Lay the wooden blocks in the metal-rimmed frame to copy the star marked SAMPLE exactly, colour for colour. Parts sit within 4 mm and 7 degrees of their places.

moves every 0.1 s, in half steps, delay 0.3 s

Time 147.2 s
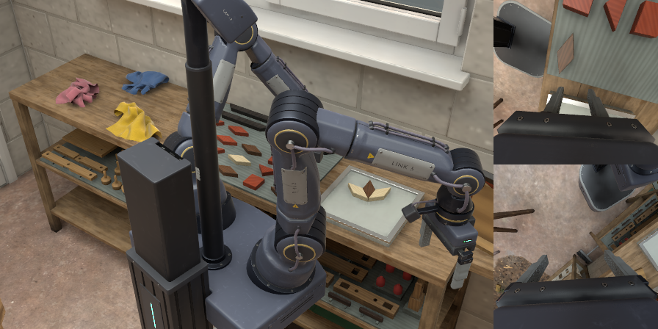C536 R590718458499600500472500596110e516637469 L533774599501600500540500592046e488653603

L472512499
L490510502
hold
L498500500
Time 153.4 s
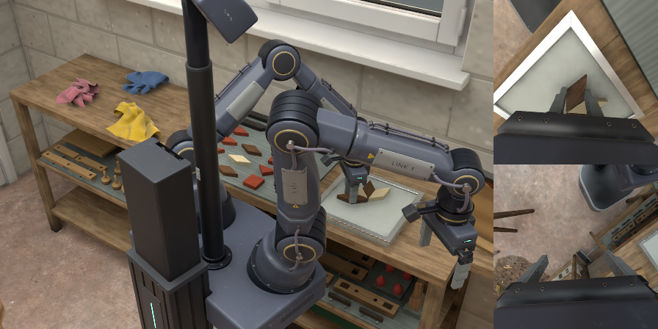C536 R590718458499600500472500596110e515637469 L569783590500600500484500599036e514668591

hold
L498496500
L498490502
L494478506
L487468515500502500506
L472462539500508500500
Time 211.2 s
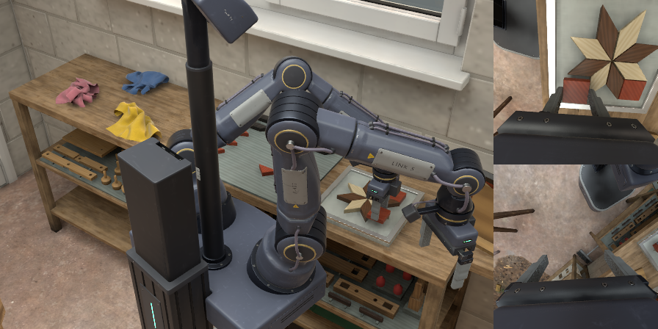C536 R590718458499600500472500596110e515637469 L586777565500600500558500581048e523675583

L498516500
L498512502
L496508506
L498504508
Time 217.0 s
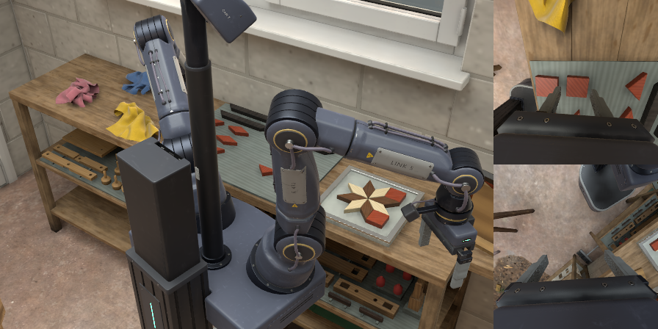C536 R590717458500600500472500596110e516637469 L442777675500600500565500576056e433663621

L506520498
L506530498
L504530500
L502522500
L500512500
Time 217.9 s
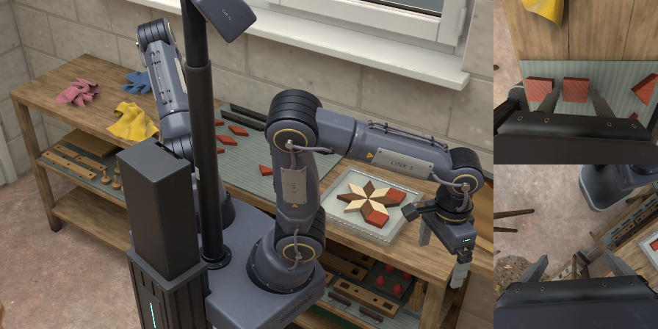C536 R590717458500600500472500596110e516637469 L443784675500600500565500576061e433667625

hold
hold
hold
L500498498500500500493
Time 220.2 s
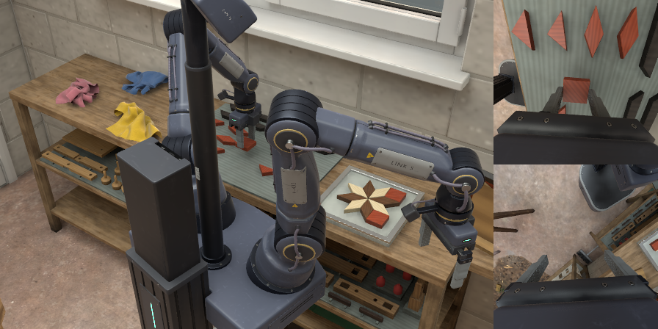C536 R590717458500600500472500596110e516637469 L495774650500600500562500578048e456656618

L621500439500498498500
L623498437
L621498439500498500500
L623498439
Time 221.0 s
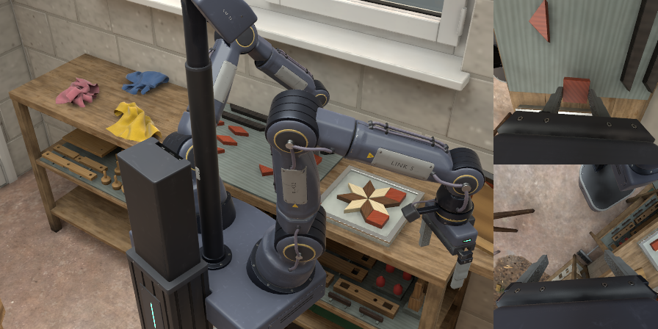C536 R590718458500600500472500596110e515637469 L547774625499600499560501580048e490663614

L582510460
L549512474
L525510487
L508506496
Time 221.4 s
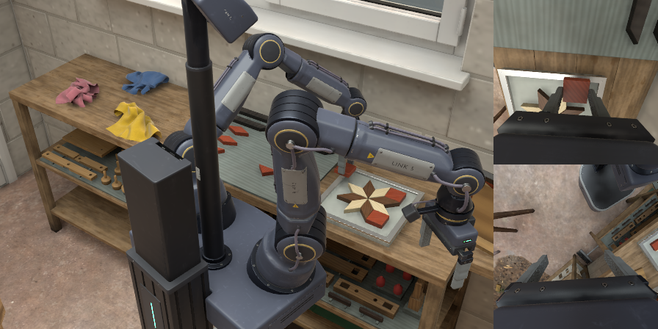C536 R590718458499600500472500596110e515637469 L571774613499600500559501581048e507671607

hold
L498500500
hold
hold
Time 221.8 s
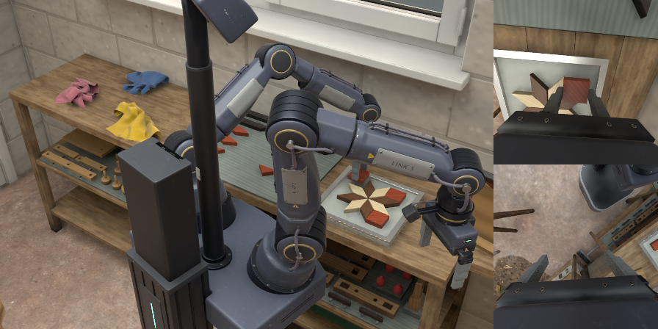C536 R590718458499600500472500596110e515637469 L579777609500600500559501581048e513676604

hold
hold
hold
L494498502
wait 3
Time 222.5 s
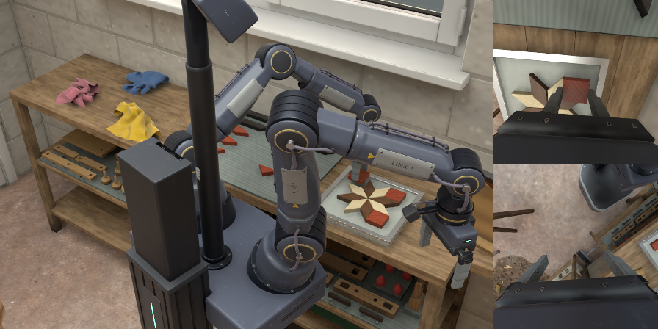C536 R590718458499600500472500596110e515637469 L579777609500600500559500581048e513676605

L500504500500498500500
L500510500
L500514500
L500516500
L498514496
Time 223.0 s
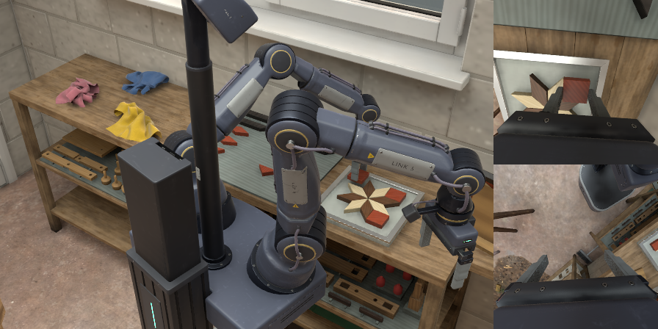C536 R590718458499600500472500596110e515637469 L578777610500600500558500581048e513676605

L498508494
L498504494
L498502496
L498502496
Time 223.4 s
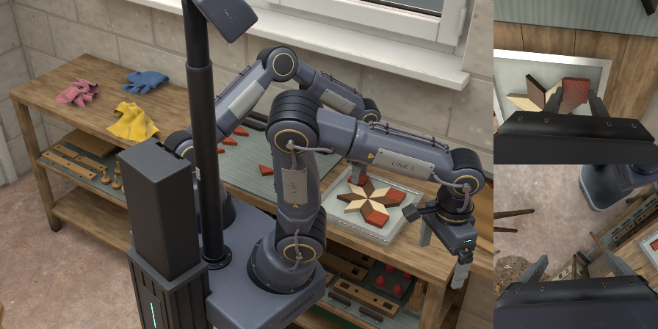C536 R590718458499600500472500596110e515637469 L579781609500600500558501581048e514678605

L498500498500500500510
L498500498500500500504
hold
hold
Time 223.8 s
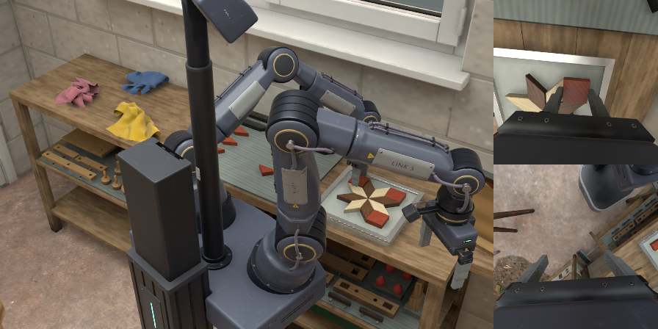C536 R590718458499600500472500596110e515637469 L579782608500600500558500581048e514678604

hold
hold
hold
hold
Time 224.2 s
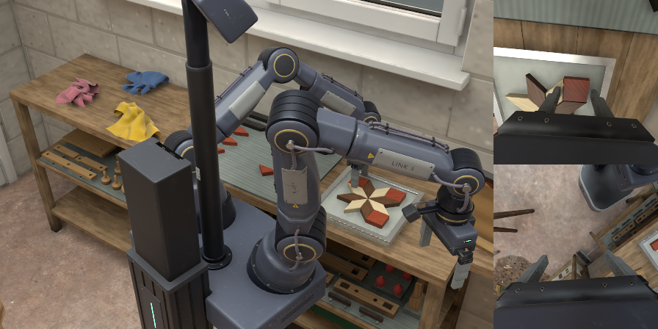C536 R590718458499600500472500596110e515637469 L579782608500600500558500582058e515678604

hold
hold
L498496500
L498490502
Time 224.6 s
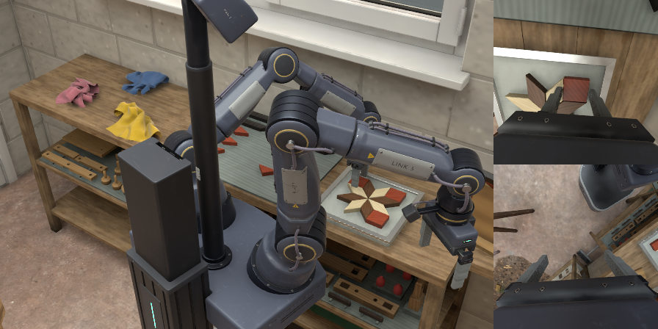C536 R590718458499600500472500596110e515637469 L579782608500600500558500581052e515678604

L492480504
L480472505500500500509
L453468516500502500500
L425468527
L394476539
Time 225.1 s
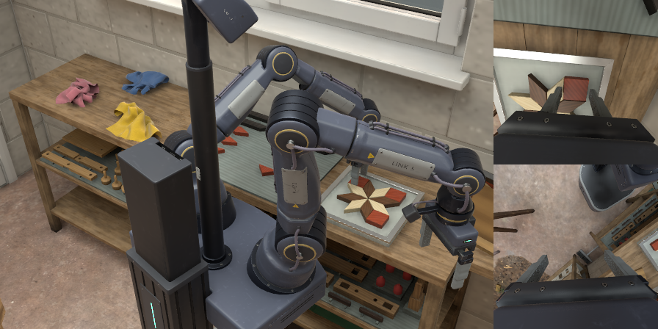C536 R590718458499600500472500596110e515637469 L578779609500600500558500581052e514677604

L376486545500502500500
L366494548
L366496546500504500500
L366498546
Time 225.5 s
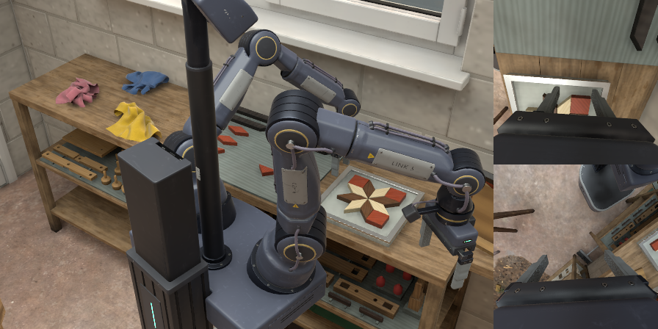C536 R590718458499600500472500596110e515637469 L561774615500600500559500581061e503668608

L364500548
L366500548500502500500
L368498546
L366498548500504502500
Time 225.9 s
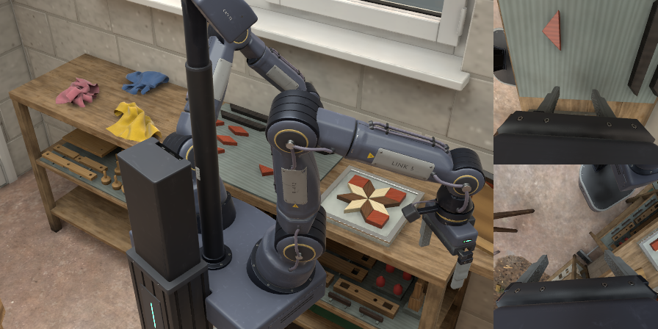C536 R590718458499600500472500596110e516637469 L533773625500600500561500580061e483658613

L366500546
L366500546500502500500
L364498546500502500500
L366498546
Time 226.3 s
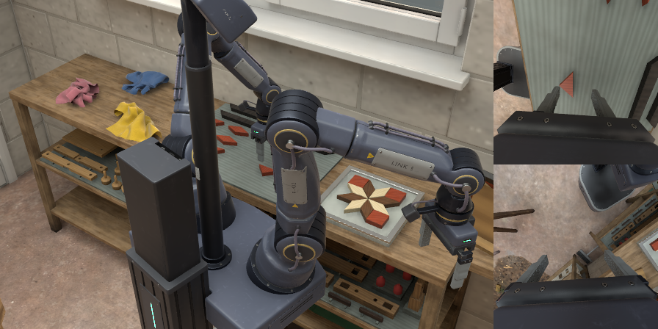C536 R590718458499600500472500596110e516637469 L506773635500600500562500578061e464653614

L370500546500502502500
L366500548500502500500
L366498548500504500500
L370500546
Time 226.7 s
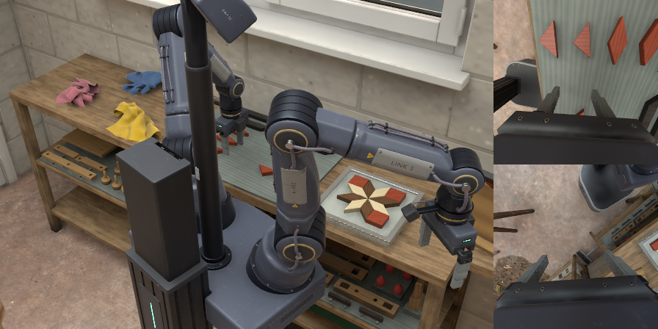C536 R590717458499600500472500596110e516637469 L478773645500600500563500578061e448651612

L370502546
L386506539500502500500
L407510532
L441514519502502502500
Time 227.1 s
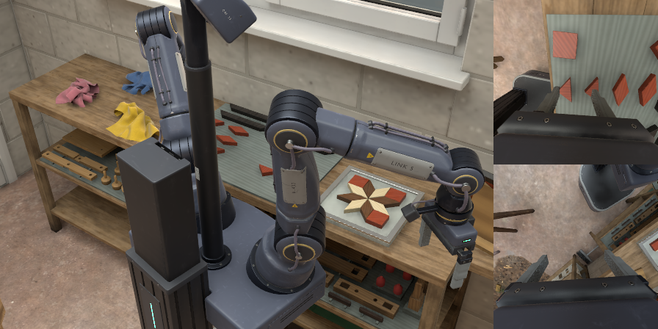C536 R590717458499600500472500596110e516637469 L450774655500600499565500576061e437652610

L472514509502502502500
L490508504
L496504500
hold
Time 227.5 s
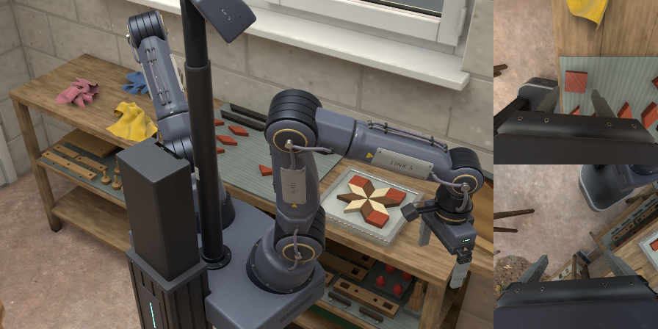C536 R589717458500600500472500596110e516637469 L434776660500600500565500576061e430656612

L502500498
hold
hold
hold
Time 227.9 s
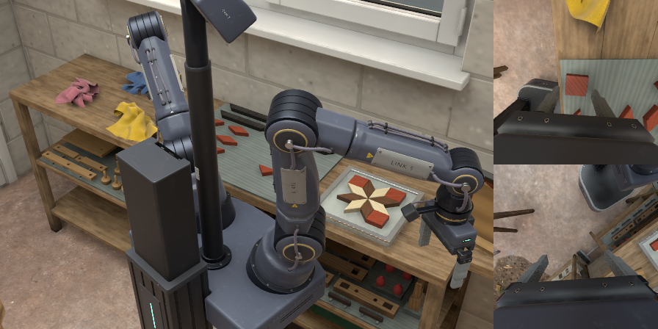C536 R590717458500600500472500596110e516637469 L433777661500600500566500575061e430656613

hold
hold
L502498498
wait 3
L498510500
L498522500
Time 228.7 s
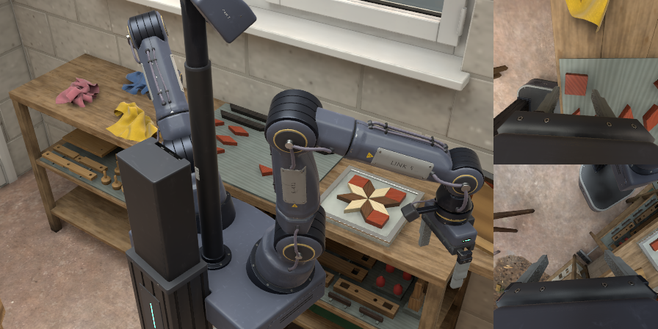C536 R590717458500600500472500596110e516637469 L433777661500600500566500575061e430656613

L498530500
L500530498
L500522498
L500514498
hold
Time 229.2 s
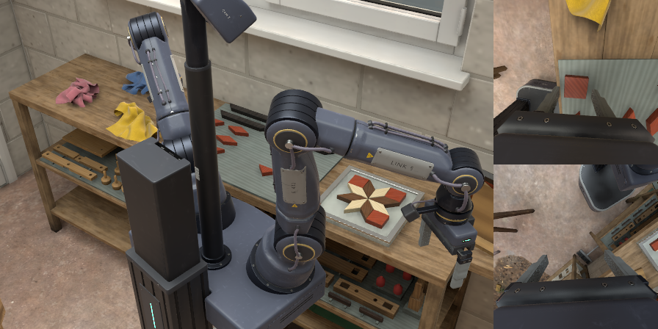C536 R590717458500600500472500596110e516637469 L433781661500600500566500575061e430659616

hold
L500498500500500500483
hold
hold
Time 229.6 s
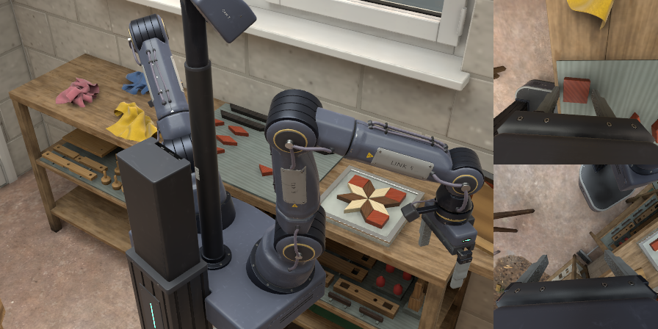C536 R590717458500600500472500596110e516637469 L433785661500600500566500575061e430661618

L500500498
L500500498500500500493
hold
hold
